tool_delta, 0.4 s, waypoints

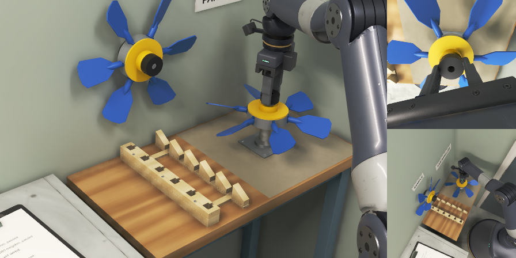R 214 694 1319, 0 100 -1, 49 0 87, 42. Base. Camera 831, 3 52 86, 100 -5 0

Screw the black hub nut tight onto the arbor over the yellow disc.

R503501501500500601494 B500500500
